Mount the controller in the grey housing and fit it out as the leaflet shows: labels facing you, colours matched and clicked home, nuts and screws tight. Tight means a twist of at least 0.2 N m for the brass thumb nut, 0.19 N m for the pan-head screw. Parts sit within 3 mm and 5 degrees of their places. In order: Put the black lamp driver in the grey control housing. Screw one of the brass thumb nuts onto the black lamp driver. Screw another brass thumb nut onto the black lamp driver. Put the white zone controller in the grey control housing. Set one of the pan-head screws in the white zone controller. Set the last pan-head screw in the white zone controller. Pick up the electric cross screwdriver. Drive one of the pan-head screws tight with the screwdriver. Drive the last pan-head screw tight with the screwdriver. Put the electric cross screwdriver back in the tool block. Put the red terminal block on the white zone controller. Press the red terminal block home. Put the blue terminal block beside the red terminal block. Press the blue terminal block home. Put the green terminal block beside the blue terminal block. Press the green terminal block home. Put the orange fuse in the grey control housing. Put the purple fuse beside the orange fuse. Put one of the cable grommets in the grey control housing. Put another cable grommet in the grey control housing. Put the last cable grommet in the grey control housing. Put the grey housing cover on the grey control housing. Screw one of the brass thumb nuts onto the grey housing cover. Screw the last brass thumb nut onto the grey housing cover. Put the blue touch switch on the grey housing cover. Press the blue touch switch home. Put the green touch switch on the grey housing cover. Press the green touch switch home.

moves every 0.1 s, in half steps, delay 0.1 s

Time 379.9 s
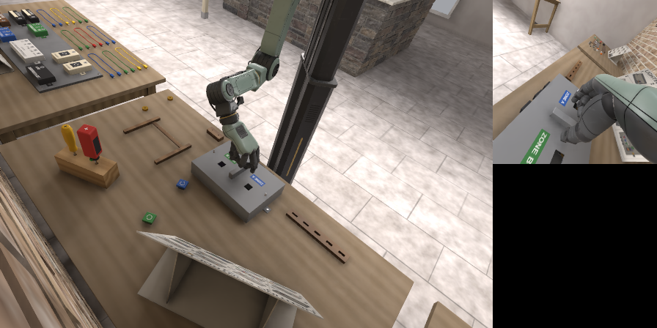C545 R522681425501600498575498434058t519506651i529608653m507559623r487548579e536633518

Rm501498489
Ri497507498m501499493
hold
hold
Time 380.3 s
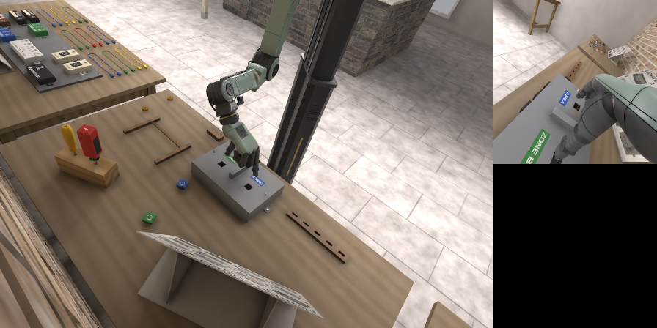C545 R522681425501600498575498434081t519487648i521623649m507552593r487548579e536633518

hold
hold
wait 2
R479480519500506500500t500507501i500492502
R455464538500512500500t500510501i500488502
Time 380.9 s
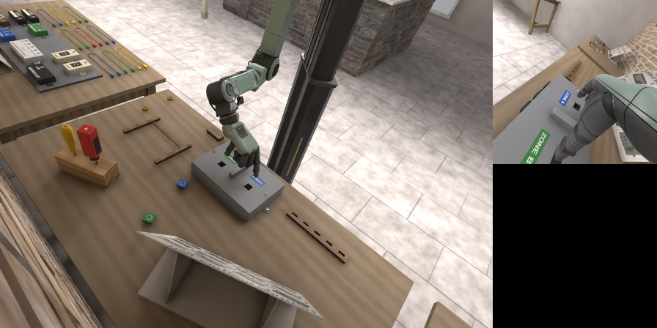C545 R521681426501600498575498433082t519487647i520625648m508552589r487548579e536633518

R434470555500518500500t500512501i500487501
R422486566502522500500t500511500i500489500
R417496571502524500500t500511500i500490500
R414498569502524500500t500511500i500490500
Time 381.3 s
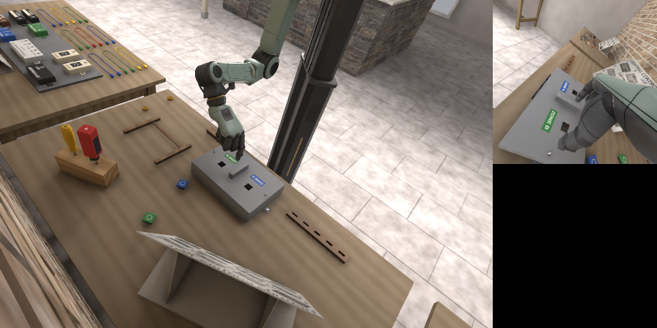C545 R506676438501600498564498423059t519502649i520609650m508552589r487548579e536634524

R416500569502524502500t500511500i500489500
R416500569502524502500t500511500i500489500
R415500571502522502500t500511500i500489500
R415500571502522502500t500510500i500489500
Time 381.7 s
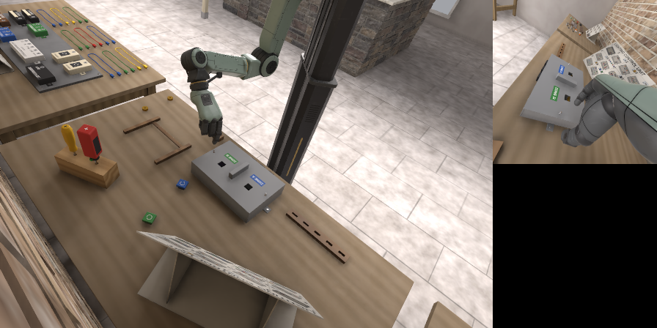C545 R488675454501600498549498413039t519515649i520595650m508552589r487548579e536635530

R415502571502524502500t500509500i500495500
R415502571502524502500t500507500i500495500
R414500569504524501500t500502500i500497500
R414500569504524501500t501503500
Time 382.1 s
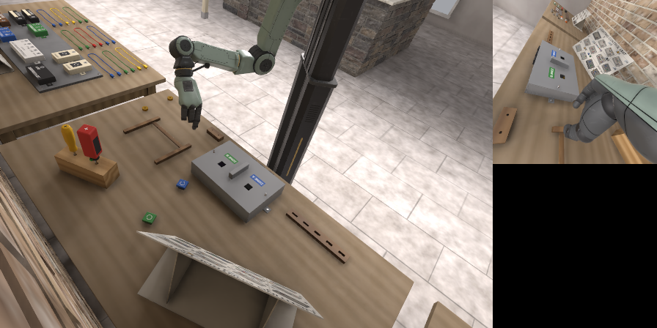C545 R470676470501600498533498406025t519526649i520587650m508552589r487548579e532634532

R415500571502524502500t500504499i500494499
R415500571502524502500t500501500i499499500
R415500571502524502500t500502500i500498500
R414500569502522502500t500499500i500501500
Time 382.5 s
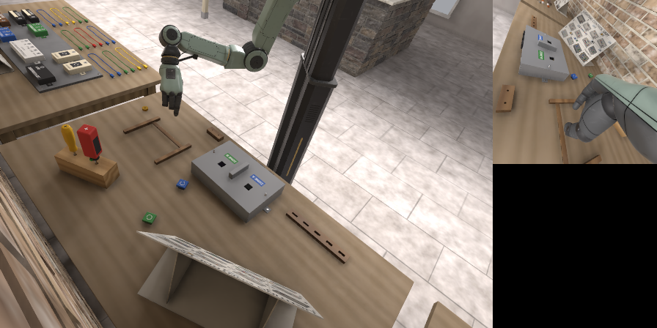C545 R451676486501600499515499401021t519528648i520584650m508552589r487548579e525633534

R414500569502522502500
R415498571502524502500t500499500
R415500571502524502500
R414502569502524502500
